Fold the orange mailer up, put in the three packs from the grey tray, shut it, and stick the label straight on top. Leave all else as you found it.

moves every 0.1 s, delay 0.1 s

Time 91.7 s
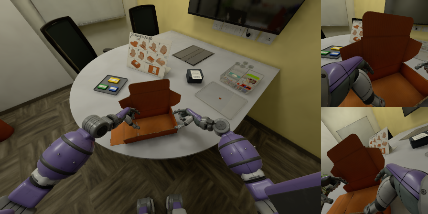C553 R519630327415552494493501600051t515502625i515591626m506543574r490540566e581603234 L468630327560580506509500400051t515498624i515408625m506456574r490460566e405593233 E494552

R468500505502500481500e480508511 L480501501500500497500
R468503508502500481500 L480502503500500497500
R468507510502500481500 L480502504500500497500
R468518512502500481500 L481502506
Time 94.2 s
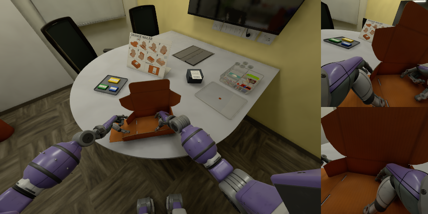C552 R494652335449586497493499600052t516500624i515592625m506543574r490540566e562607250 L456644326574565514518500402052t515498624i514407625m506456574r490460566e401591228 E494552

Rt493509501 L535500503
Ri498501500 L533500513i501502501
L527500518
Rt493510500 L517500518i501501500
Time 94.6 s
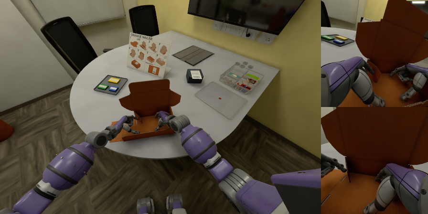C552 R494652335449586497493500600052t516500625i515592626m506543574r490540566e562607250 L469644329575565514518500402050t515498624i515409626m506456574r490460566e411598230 E494552

Rt492510500 L508500516
L504501515
Ri499501499 L496499503i500498500
L482496482
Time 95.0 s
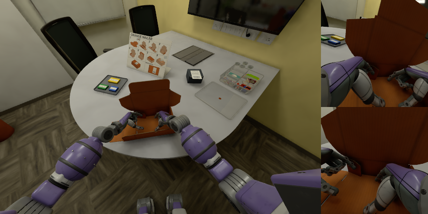C553 R494652335449586497493500600052t516500625i515592626m506543574r490540566e562607250 L471643333575565514518500402050t515498624i516410626m506456574r490460566e413599234 E494552

Rt492511499 L467493475i500498500
L456494484i500498499
L460495498i500499499
Ri499499500 L478498502
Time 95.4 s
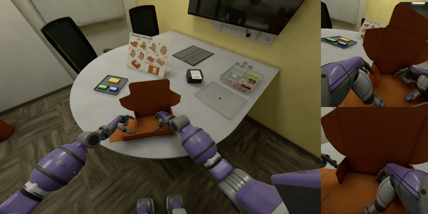C552 R494652335449586497493500600052t516501624i515593625m506543574r490540566e562607250 L458641326575565514518500402051t515498624i516408625m506456574r490460566e404593228 E494552

Rt491511500 L494500502
hold
Rt491512500i499499500
hold
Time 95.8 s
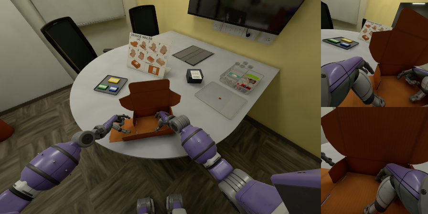C553 R494652335449586497494500600052t516501624i515593625m506543574r490540566e562607250 L455641326575565514518500402051t515498624i516408625m506456574r490460566e400589228 E494552

Ri499498501
Rt490513500 L501501502
hold
hold
hold
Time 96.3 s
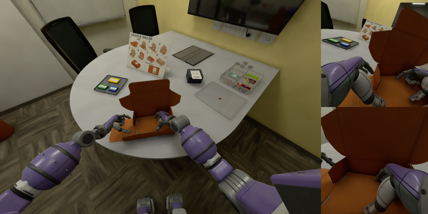C552 R494652335449586497494500600052t516501624i515592626m506543574r490540566e561607250 L455641326575565514518500402051t515498624i516408625m506456574r490460566e400589228 E494552

Rt490514500i499498500 L494484499500501500500t500497498i499508492
L489470496500502502500t500492492i500513483
L489474490501504507500t501487483i501512484
L496490484501507512500i501503492
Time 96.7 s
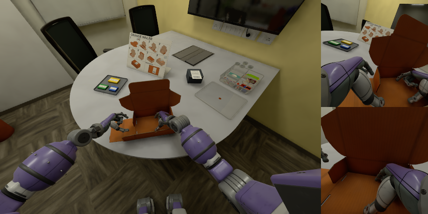C553 R494652335449586497494500600052t515501624i515592625m506543574r490540566e561607250 L452633325574566513516501401038t515491619i515420612m506456574r490460566e395585226 E494552

L500500480502509514500t500497492i501502498
Rt490515500i499497500 L501502480502510515500t499500499i500501499
L501504479502510516500t499497501i500505499m500500499r500500499
L502504480502509516500t500499500i500501500m501500500r500500499
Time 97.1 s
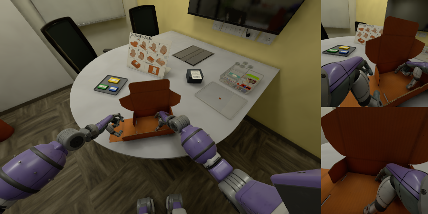C553 R494652335449586497494500600052t515501624i515592625m506543574r490540566e561607250 L451633316560580507503506400030t516485608i516424607m506456574r490460566e391581222 E494552

L502504479502509515500t501496498i501503499m500500499r500500499
L502505478502510515500t501500498i500498500m500500501r500500501
L501505478502510516500r500500501
L502505479501509516500
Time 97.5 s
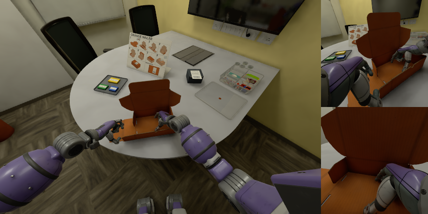C553 R494652335449586497494500600052t515501624i515592625m506543574r490540566e561607250 L451635307541591503488509401027t516482607i517425607m506456574r490460566e390579218 E494552

Rt490516500i499496501 L502504479501509516500
Rt491516500 L502504479502510515500
L502505478502510515500
L502506479501509515500
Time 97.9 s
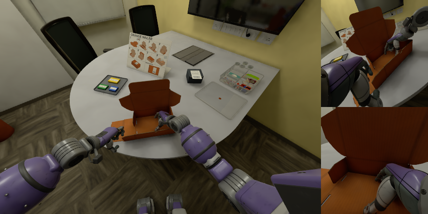C552 R494652335449586497494500600052t515501625i515592626m506543574r490540566e561607250 L451637297520598502473508404028t516483607i516424607m506456575r490460566e389577215 E494552

L501511482501509514500
L500519487501509512500
Rt492516499 L498532497501508507500
Ri500496500 L496541507500508502500
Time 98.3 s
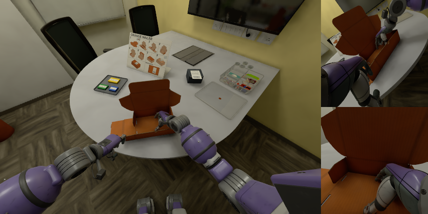C552 R494652335449586497494500600052t515501625i515592626m506543574r490540566e561607250 L451642290502600503460504408028t516483607i516424607m506456575r490460566e391579213 E494552

L494531519500510500500
Ri500495500 L492513528500512500500
L492503532500515500500
Rt492517500 L495501531500517500500
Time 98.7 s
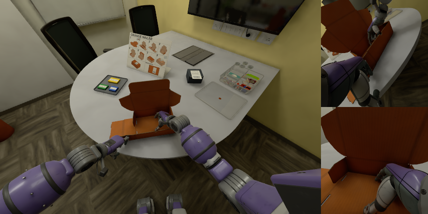C552 R494652335449586497494500600052t516501624i515593625m506543574r490540566e561607250 L449653297501600503449503414028t516483607i516424607m506456575r490460566e391580220 E494552

L500500530500518500500
Ri499494500 L504499529500518500500
L510499525500518500500i499499501
L514500522500519500500e508499533
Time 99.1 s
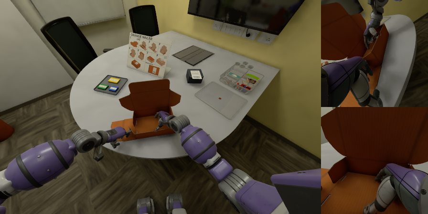C553 R494652335449586497494500600052t516501624i515593625m506543574r490540566e561607250 L448653308502600503429503429028t516483607i517424607m506456575r490460566e390577235 E494552

L518500517500519500500
Rt493518500i499494501 L519500513500519500500
L520501506500519500500
L519501502501518500500
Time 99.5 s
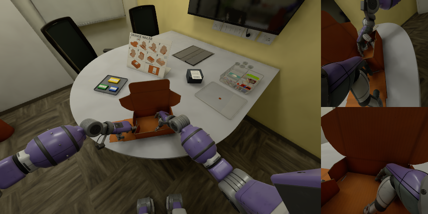C553 R494652335449586497494500600052t516501624i515592625m506543574r490540566e561607250 L456652316503600503411504454028t516483607i516423608m506456575r490460566e395578250 E494552

L515501498501515500500i500500499
L512501496500512501500
L509500494500507501500
L504500495500502500500
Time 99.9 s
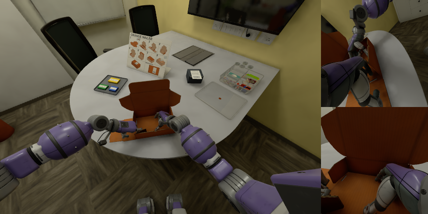C553 R494652335449586497494500600052t516501624i515592625m506543574r490540566e562607250 L462652315503600504404504473028t516483607i516424607m506456575r490460566e398579253 E494552

Ri499494501 L484501503499494500500
Rt494518500 L463500513499489500500
Rt494518499 L451495511499488499500
Rt494518499i499494500 L450490507500490497500
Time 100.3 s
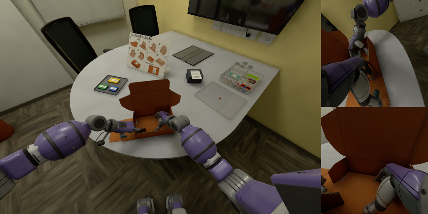C552 R494652335449586497494500600051t516502625i515592626m506543574r490540566e561607250 L456652316503600503406503466028t516483607i516423607m506456575r490460566e395578251 E494552

L455486517501494495500
L461487532502498494500
L464498533502499494500
Rt493515500 L465510522501500496500
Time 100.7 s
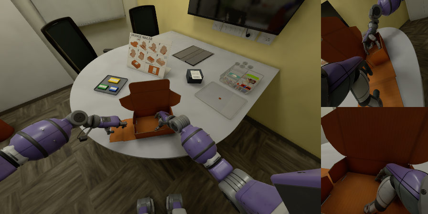C552 R494652335449586497493500600049t516504624i515592625m506543574r490540566e562607250 L438647323508600505410510458028t516483607i516423607m506456575r490460566e392574248 E494552

Rt493514500 L478512509
L491505504
Rt493513500
Rt493512500 L500501501500500500500
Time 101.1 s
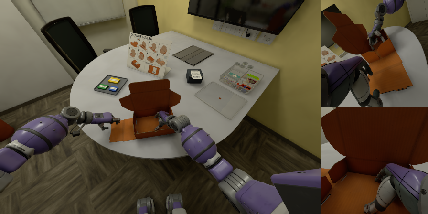C553 R494652335449586497493500600048t516504624i515591625m506543574r490540566e562607250 L428650328512599506410514458028t516483607i516423607m506456575r490460566e395577252 E494552

hold
Rt493511500
Rt494511500 L500502501
R501513498t494510500i499496501 L499510501
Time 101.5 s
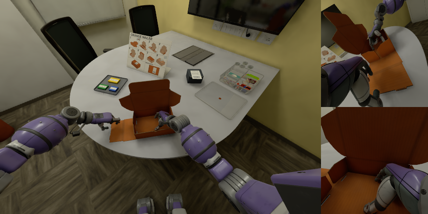C553 R494652335449586497493500600048t517504625i515591625m506543574r490540566e562607250 L428650328512599506410514458028t516483607i516423607m506456575r490460566e395577252 E494552

R501514498 L498518500
Rt494509500 L498519500e506506504
Ri499497500 L500515501e505504504
Rt494509500i499498500 L501510502
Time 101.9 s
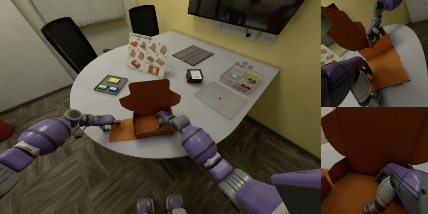C553 R494652335449586497493499600048t517504625i515590626m506543574r490540566e562607250 L428656328513599506410514458028t516483606i516423607m506456575r490460566e398579253 E494552

L503505502
Rt494508500 L506505502
Ri499498500 L508505502
Rt494507500i498499499 L510504502
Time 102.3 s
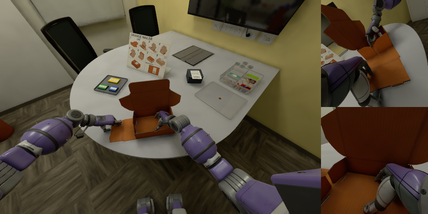C552 R494652336449586497493499600048t517504625i515590626m506543574r490540566e562607250 L429656329512599506410513457028t516483606i516423607m506456575r490460566e398579254 E494552

L510504501
Rt494506500 L510501502
Ri498500500 L510499501t501497499
L510496502
